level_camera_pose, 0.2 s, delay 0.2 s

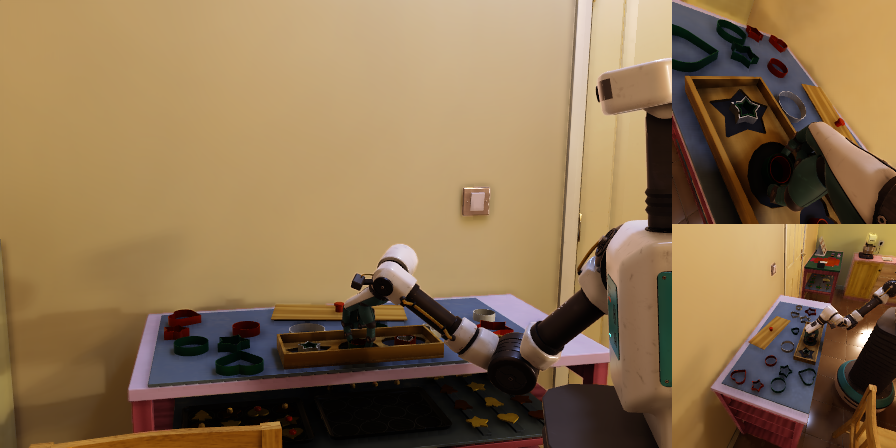R 53 496 1406, 0 100 -1, -66 0 75, 29, tips 15 15 124, 15 74 125, 6 44 67, -10 42 59, -22 41 53. Base. Camera 532, 0 16 99, 100 0 0
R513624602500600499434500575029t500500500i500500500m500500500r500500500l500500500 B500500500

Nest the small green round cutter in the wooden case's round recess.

R513620602500600499434500575038t500493500i500509500m500500501r500499501l500500501
